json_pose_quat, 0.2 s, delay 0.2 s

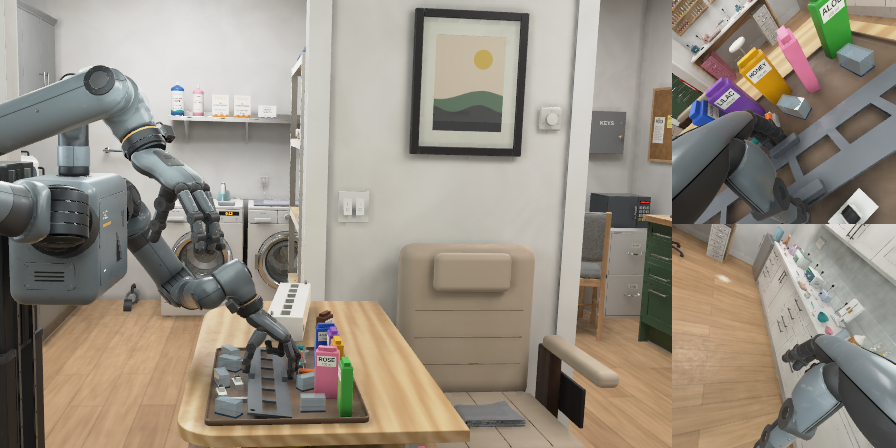R 349 -453 1260, 0 1 -100, 83 -56 0, 96, tips 17 -13 122, 29 106 123, 6 107 125, -18 107 121. L 458 44 890, -12 -1 -99, -99 -7 12, 81, tips 17 2 123, 28 -96 125, 6 -96 124, -13 -40 66. Base. Camera 520 -1507 1424, 5 99 -13, 100 -5 3
{"right": {"position": [0.349, -0.453, 1.260], "rotation": [0.003, -0.882, -0.472, -0.002], "gripper": 0.096, "thumb": [0.017, -0.013, 0.122], "index": [0.029, 0.106, 0.123], "middle": [0.006, 0.107, 0.125], "ring": [-0.018, 0.107, 0.121]}, "left": {"position": [0.458, 0.044, 0.890], "rotation": [0.043, 0.730, -0.681, -0.041], "gripper": 0.081, "thumb": [0.017, 0.002, 0.123], "index": [0.028, -0.096, 0.125], "middle": [0.006, -0.096, 0.124], "ring": [-0.013, -0.040, 0.066]}, "base": [0.000, 0.000, 0.000]}

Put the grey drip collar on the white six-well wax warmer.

{"left": {"position": [0.458, 0.044, 0.892], "gripper": 0.063, "thumb": [0.018, -0.028, 0.123], "index": [0.027, -0.082, 0.126], "middle": [0.006, -0.080, 0.123], "ring": [-0.013, -0.041, 0.061]}}
